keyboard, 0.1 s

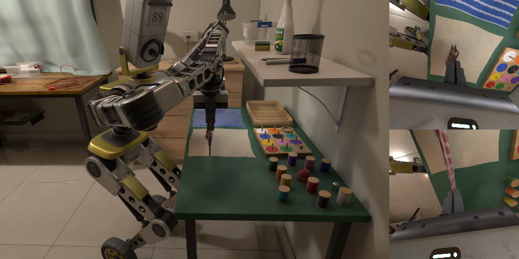R 44 353 789, 0 100 0, 100 1 -4, 2. L 56 353 979, 0 100 0, 100 0 -4, 2. Base. Camera 1212, -1 42 91, 100 3 0

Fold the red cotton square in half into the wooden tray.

R> a1 s2 x2 L> s2 x1 B 0 0 0.4
